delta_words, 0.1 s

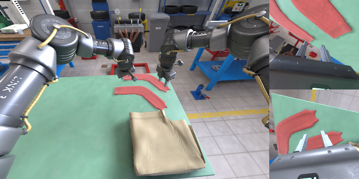R 186 442 511, 8 98 16, 50 10 -86, 45. L -65 440 574, -8 84 53, -89 18 -42, 45. Base. Head 0 45. Camera 1348, 0 71 71, 100 0 0

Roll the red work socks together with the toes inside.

R right 10 down 16 away 23 tipnear 2 ccw 4 tipright 1 L right 7 down 15 away 31 tipaway 1 cw 8 tipleft 5
